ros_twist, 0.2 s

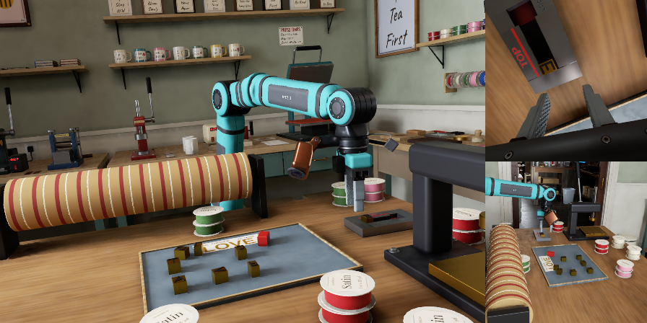R 647 376 76, 0 0 -100, 100 9 0, 47. Base. Camera 1525 173 346, -98 -6 -17, -4 100 -8

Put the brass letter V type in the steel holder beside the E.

twist: {linear: {x: 0.128, y: -0.178, z: 0.053}, angular: {x: 0.01, y: 0.00, z: -0.68}}
gripper: {position: 0.047}
cmd_vel: {linear: {x: 0.000, y: 0.000}, angular: {z: 0.00}}
